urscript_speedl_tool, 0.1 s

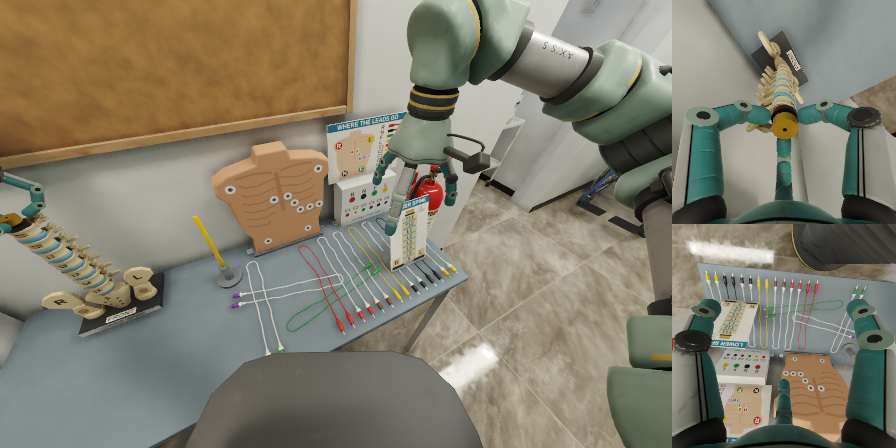R 128 251 326, 0 100 0, -100 0 -2, 142, tips 0 -82 147, 71 41 147, -71 41 147. L -626 301 317, 1 100 0, 42 0 -91, 33, tips 0 25 132, 21 -13 132, -21 -12 133. Base. Camera 1431, 0 69 72, 100 0 0

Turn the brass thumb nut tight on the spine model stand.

speedl(in_tool([0.000, 0.000, 0.000, 0.00, 0.00, 0.00]), a=5) # right
rq_move(0) # right
set_thumb([0.000, 0.000, 0.000]) # right
set_index([0.000, 0.000, 0.000]) # right
set_middle([0.000, 0.000, 0.000]) # right
speedl(in_tool([0.000, 0.000, 0.000, 0.00, 0.00, 0.00]), a=5) # left
rq_move(195) # left
set_thumb([0.000, 0.000, 0.000]) # left
set_index([0.000, 0.000, 0.000]) # left
set_middle([0.000, 0.000, 0.000]) # left
set_base([0.000, 0.000, 0.00])
